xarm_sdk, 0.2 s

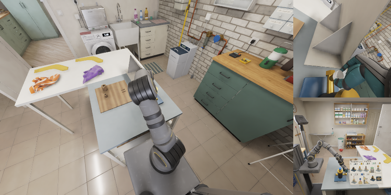R 557 -167 109, -4 0 -100, 77 -63 -3, 10, tips 12 23 104, 13 55 105, 5 37 59. Base. Head -26 50. Camera 9 125 694, 58 -28 -77, -44 -90 0
arm.set_servo_cartesian([557.4, -166.6, 108.8, -178.4, 1.3, 50.7])
arm.set_gripper_position(109)
arm.move_thumb(12.4, 22.6, 104.1)
arm.move_index(13.1, 54.5, 104.8)
arm.move_middle(5.3, 36.6, 59.1)
base.move(0.0, 0.0, 0.0)
head.move(-26.0, 50.0)

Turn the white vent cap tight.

arm.set_servo_cartesian([557.4, -166.6, 110.0, -178.4, 1.3, 50.7])
arm.set_gripper_position(0)
arm.move_thumb(14.4, 40.4, 98.9)
arm.move_index(15.8, 38.1, 99.7)
arm.move_middle(5.3, 36.6, 56.1)
base.move(0.0, -0.1, 0.0)
head.move(-25.9, 50.0)
